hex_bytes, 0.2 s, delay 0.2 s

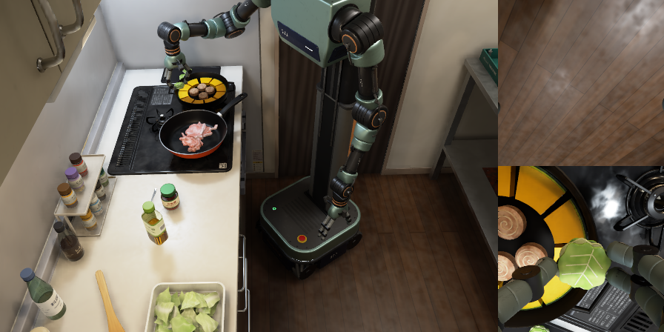R -344 1053 1533, 1 100 0, -86 1 -51, 39, tips 0 -28 145, 12 28 146, -12 29 147. L 298 1508 1086, -3 99 -13, 85 9 52, 126, tips 0 75 145, 12 -74 147, -12 -74 147. Base. Camera 2063, -3 72 70, 100 5 0

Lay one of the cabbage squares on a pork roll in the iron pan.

8107FF7F9800800800CF38008008008008008008008008007F48008098008008000008008008008008008008008008008388B46EC
